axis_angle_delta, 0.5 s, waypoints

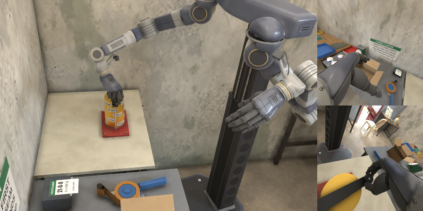R 483 -241 211, 1 0 -100, -43 90 0, 22, tips 14 28 124, 25 64 126, 6 66 125, -10 43 56, -22 42 51. L 278 392 552, 50 -50 -71, -78 -62 -11, 96, tips 15 12 123, 21 -106 124, 4 -106 125, -13 -107 122, -28 -104 102. Base. Camera 828 1007 1132, -34 -73 -59, -92 38 7

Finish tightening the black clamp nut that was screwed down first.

right position: 0.1 0.0 0.0; rotation: -0.01 0.01 1.00 45.0; gripper: 0.7; thumb: 0.2 3.1 -1.2; index: -0.4 -1.8 -0.6; middle: -0.1 -1.7 -0.7; ring: 0.0 -0.1 0.0; little: 0.1 -0.2 0.2
left position: 0.0 0.0 0.0; thumb: 0.0 0.0 0.0
base: 0.0 0.0 0.0
